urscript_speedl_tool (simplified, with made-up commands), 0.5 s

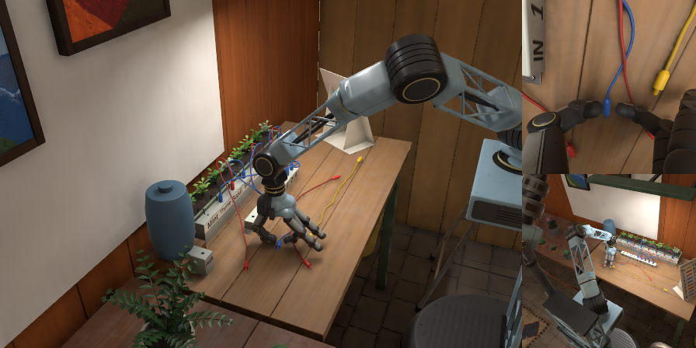R 26 936 1170, 7 100 -5, 97 -8 -24, 19, tips 0 -22 158, 30 123 159, 0 20 160, -30 122 159. Base. Camera 1750, -2 51 86, 100 3 0

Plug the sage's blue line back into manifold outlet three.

speedl(in_tool([0.000, -0.001, 0.018, 0.00, 0.00, 0.00]), a=5)
rq_move(225)
set_thumb([0.000, 0.000, 0.000])
set_index([0.000, 0.000, 0.000])
set_middle([0.000, -0.005, -0.001])
set_ring([0.000, -0.001, 0.003])
set_base([0.000, 0.000, 0.000])
